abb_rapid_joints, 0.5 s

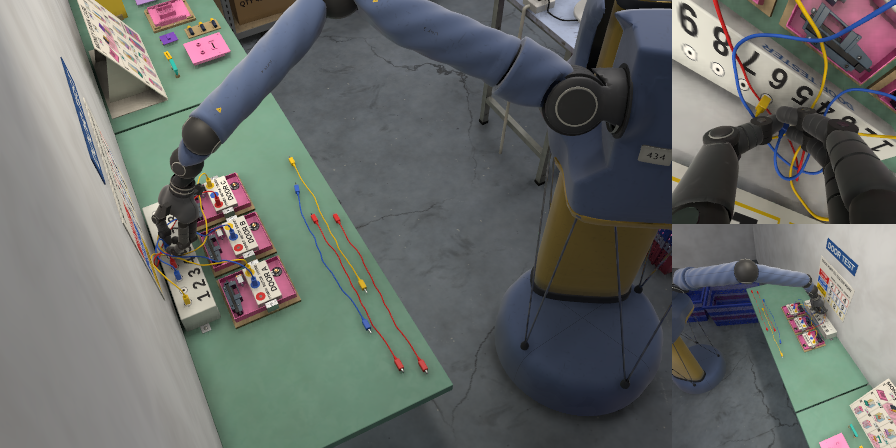R joints 28 117 -70 80 -34 15 13, 306 -1180 103, 22 -35 -91, 50 84 -20, 0, tips 0 -12 175, 15 -1 169, -15 13 176. Torso joints 608. Base. Camera 1211 -521 1375, -61 -15 -78, -14 99 -8
MoveAbsJ [27.8,117.5,-70.2,79.7,-34.2,14.6,13.4], vmax, fine, tool0;
g_MoveTo 0.0;
Set_thumb [0.0,-12.2,174.6];
Set_index [15.2,-0.5,168.7];
Set_middle [-15.2,13.2,176.1];
Set_torso [607.8];
Set_base [0.0,0.0,0.0];

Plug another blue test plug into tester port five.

MoveAbsJ [27.9,116.8,-70.7,79.3,-33.7,14.3,13.4], vmax, fine, tool0;
Set_thumb [0.0,0.6,168.7];
Set_index [15.2,-3.1,167.2];
Set_middle [-15.2,-4.2,168.3];
